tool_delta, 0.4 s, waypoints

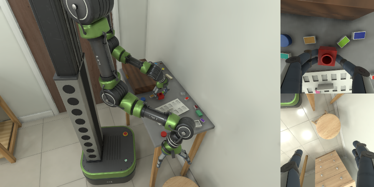R 177 812 381, 22 97 -14, 97 -20 9, 126, tips 0 -75 146, 12 74 147, -12 74 147. L 165 863 908, 0 100 0, 94 0 35, 38, tips 0 27 145, 12 -28 146, -12 -28 147. Base. Camera 1700, 1 68 73, 100 -2 0

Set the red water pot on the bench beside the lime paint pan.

R500500500500500500500t500500500i500500500m500500500 L500500511500500500486t500495499i500504499m500504499 B500500500
